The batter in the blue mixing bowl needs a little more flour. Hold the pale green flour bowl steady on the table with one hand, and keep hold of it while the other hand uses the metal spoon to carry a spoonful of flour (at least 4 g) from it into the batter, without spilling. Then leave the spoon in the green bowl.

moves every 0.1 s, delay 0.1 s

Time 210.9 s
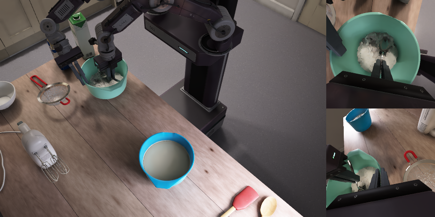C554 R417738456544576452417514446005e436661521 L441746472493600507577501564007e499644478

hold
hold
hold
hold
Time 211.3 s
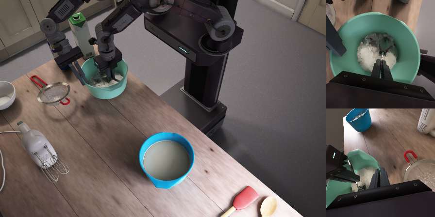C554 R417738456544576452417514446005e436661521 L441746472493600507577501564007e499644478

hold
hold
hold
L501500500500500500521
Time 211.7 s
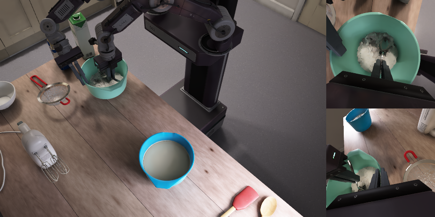C554 R417738456544576452417514446005e436661521 L441746472493600507577501564007e499644478

hold
hold
hold
hold
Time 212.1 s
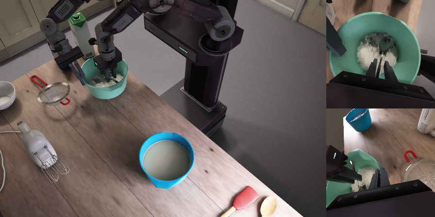C554 R417738456544576452417514446005e436661521 L441746472493600507577501564028e499644478

hold
R502499500500500500535 L501497501
L501494500
L502489500
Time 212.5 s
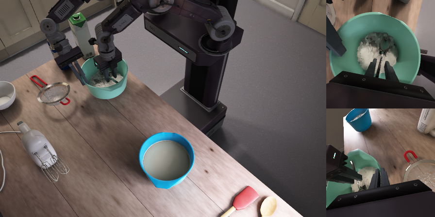C554 R417738456544576452417514446005e436661521 L441746472493600507577501564028e499644478

L504483499
R501497501 L506476498500500500507
R499494503 L510470497
R497490506 L515465496500500500517
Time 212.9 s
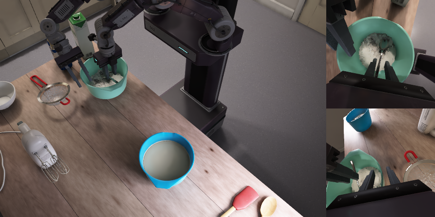C554 R417737456544576452417514446040e436661521 L442739471493600507577501564028e502640478

R494485508 L520461495
R492480510 L522459494500500500504
R492477512 L522461494
R493476513 L520467495500500499500
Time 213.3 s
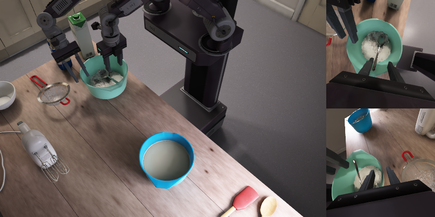C554 R414732460544576452417514446040e436659523 L449723469492599506576502564049e512630479

R495474514 L515476496
R497473515 L509485497
R500473514
R502476513
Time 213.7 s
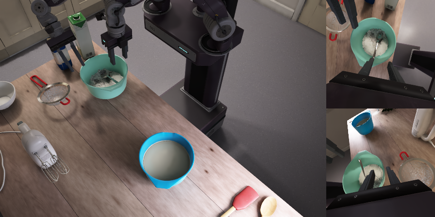C554 R411721465544576452417514446040e436654527 L455712468493600506576501564049e519624479

R503482510
R503489506
hold
R502498501
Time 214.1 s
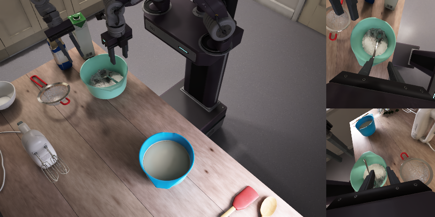C554 R411713470544576452417514446040e437649530 L455712468493600506576501564049e518624479

hold
L502499500
hold
hold
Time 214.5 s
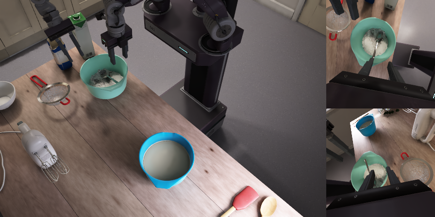C554 R411713470544576452417514446040e437649530 L455712468493600506577501564049e519624479

hold
hold
hold
hold
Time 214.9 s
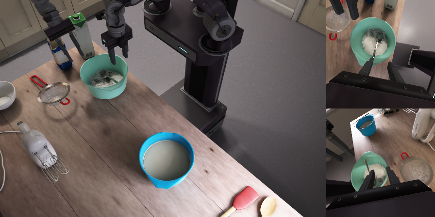C554 R411713470544576452417514446040e437649530 L455712468493600506576501564049e519624479

hold
hold
hold
hold
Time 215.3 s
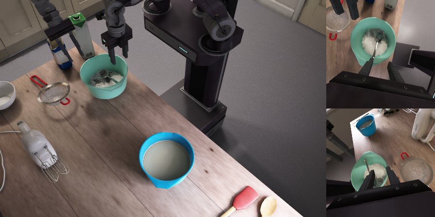C554 R411713470544576452417514446040e437649530 L455712468493600506576501564049e519624479

hold
hold
hold
hold
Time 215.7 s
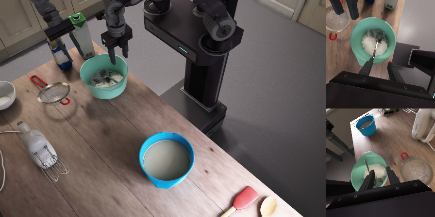C554 R411713470544576452417514446040e437649530 L455712468493600506576501564049e519624479

hold
hold
hold
hold
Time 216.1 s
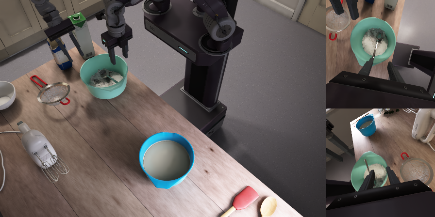C554 R411713470544576452417514446040e437649530 L455712468493600506576501564049e519624479

hold
hold
hold
hold
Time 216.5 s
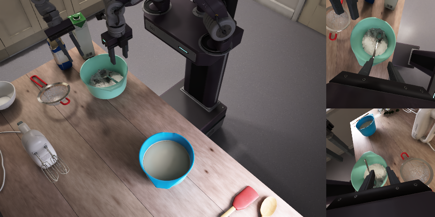C554 R411713470544576452417514446040e437649530 L455712468493600506576501564049e519624479

done
